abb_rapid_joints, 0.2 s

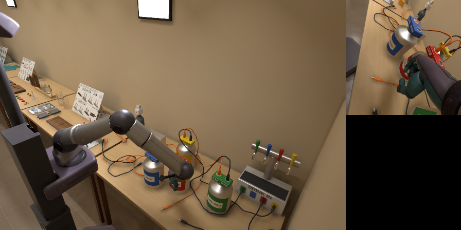R joints 68 63 10 71 23 68 -134, 368 -399 941, -1 -1 -100, 52 85 -1, 9, tips 18 30 106, 18 64 108, 6 43 74, -10 40 66, -21 39 60. Torso joints 814. Base. Camera -242 -871 1809, 69 54 -49, 63 -78 1
MoveAbsJ [68.2,62.9,10.1,71.1,23.3,67.9,-133.5], vmax, fine, tool0;
g_MoveTo 9.3;
Set_thumb [17.8,29.5,106.5];
Set_index [17.6,64.1,107.8];
Set_middle [6.0,43.4,74.3];
Set_ring [-10.0,40.0,66.4];
Set_little [-20.9,39.0,59.6];
Set_torso [814.0];
Set_base [0.0,0.0,0.0];

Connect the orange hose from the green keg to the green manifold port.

MoveAbsJ [67.2,74.3,10.4,63.0,18.6,69.6,-141.2], vmax, fine, tool0;
Set_thumb [17.8,29.4,106.5];
Set_index [17.4,64.2,107.8];
Set_middle [5.9,43.6,74.7];
Set_ring [-10.1,40.0,66.8];
Set_little [-20.6,39.0,59.6];
Set_base [-0.2,0.1,0.0];
